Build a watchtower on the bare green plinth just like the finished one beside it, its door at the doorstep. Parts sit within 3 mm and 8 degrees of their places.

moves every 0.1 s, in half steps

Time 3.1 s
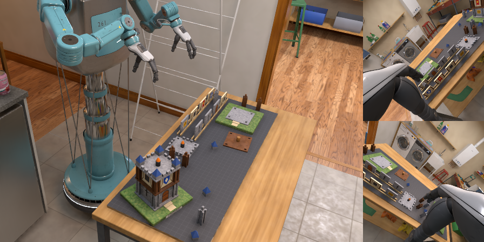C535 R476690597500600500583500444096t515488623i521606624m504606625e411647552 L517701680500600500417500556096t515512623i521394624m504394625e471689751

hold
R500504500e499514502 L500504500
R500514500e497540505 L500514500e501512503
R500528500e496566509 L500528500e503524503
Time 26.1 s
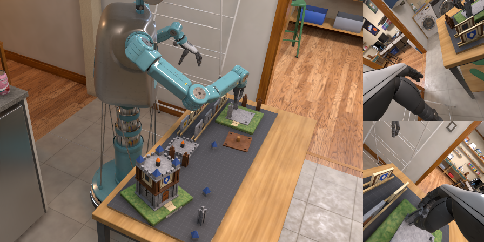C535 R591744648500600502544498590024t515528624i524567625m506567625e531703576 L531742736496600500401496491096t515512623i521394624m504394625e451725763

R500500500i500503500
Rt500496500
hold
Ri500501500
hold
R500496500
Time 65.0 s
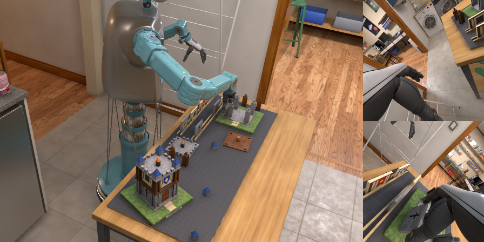C535 R577745630501600499546500589058t516496624i515594627m506543574e524682553 L538742747496600500401496491096t515512623i521394624m504394625e458725774

Ri500505498
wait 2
Rt500507500i500503498
Ri500503498
Rt500506500i500503498
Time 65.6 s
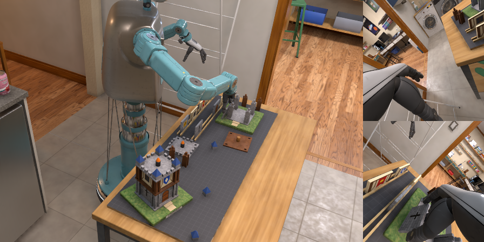C535 R577745630501600499546500589053t516501624i515593627m506543574e524682553 L538742747496600500401496491096t515512623i521394624m504394625e458725774

Rt500506500i500504498
Rt500506500i500504498
Rt500506500i500505498
Rt500502500i500507498
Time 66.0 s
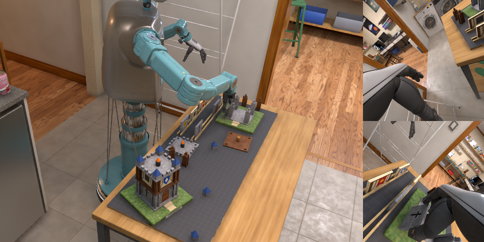C535 R577745630501600499546500589047t516506624i515593627m506543574e524682553 L538742747496600500401496491096t515512623i521394624m504394625e458725774

Rt500505500i500502499m500500498
Rt500508500i500498500m500500497
Rt500509500i500496500m500500497
R501496503t500508500i500498500m500500497
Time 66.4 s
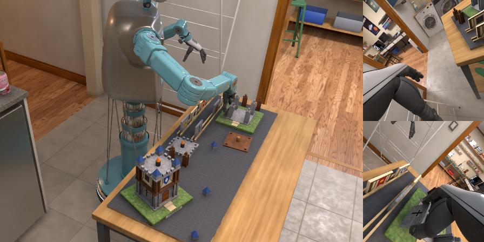C535 R577745630501600499546500589039t516513624i516589628m506544572e524682553 L538742747496600500401496491096t515512623i521394624m504394625e458725774

R500490509i500500499m500500497
R498474519t500504500m500500497e509486504
R495450531t500503500i500502499m500500497e515478507
R488434525t500503500i500502499m500500497
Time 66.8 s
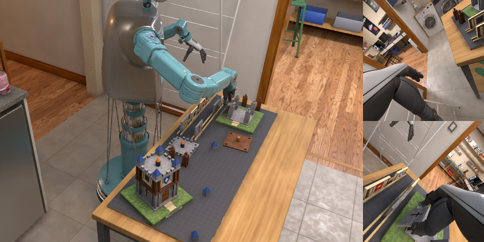C535 R577740634501600499546500589031t516518624i516584629m506544568e526679554 L538742747496600500401496491096t515512623i521394624m504394625e458725774

R484442510499500497500t499498500i499514497m500500499
R490470498t499503500i499514497m500500507
R497492497
R500500500
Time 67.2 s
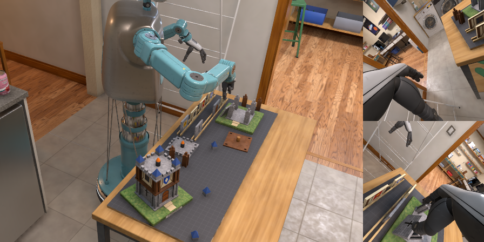C535 R575732635503600498546500589033t515520624i515592627m506543572e526677553 L538742747496600500401496491096t515512623i521394624m504394625e458725774

Rt500503500i500505498
R500500500t500503500
Ri500507498
Rt500502500i500509498
hold
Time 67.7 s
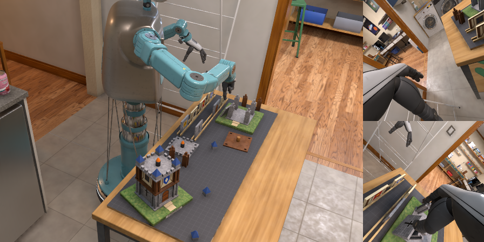C535 R575732635503600498546500589031t515524624i515596627m506544574e526677553 L538742747496600500401496491096t515512623i521394624m504394625e458725774

Rt500502500
hold
hold
Rt500501500
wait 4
Rt500497500i500499500
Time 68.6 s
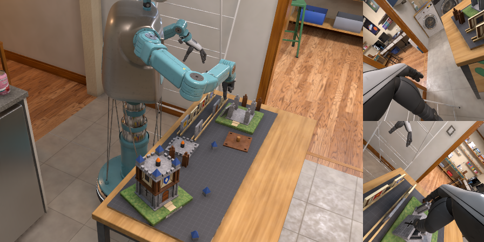C535 R575732635503600498546500589031t515526624i515601625m506544574e526677553 L538742747496600500401496491096t515512623i521394624m504394625e458725774

Rt500501499i500496501m500500499
Rt500499500i500499500m500500501
Ri500500499
Ri500502499m500500501
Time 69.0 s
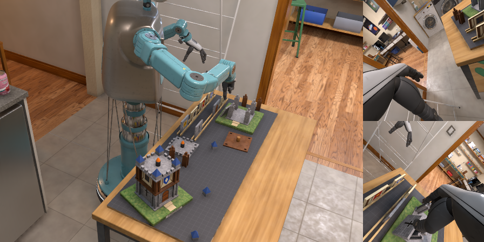C535 R575732635503600498546500589029t515525624i515594627m506544575e526677553 L538742747496600500401496491096t515512623i521394624m504394625e458725774

hold
Rt500501500
Ri500504498
Rt500502500i500509498
hold
Rt500502500i500507498
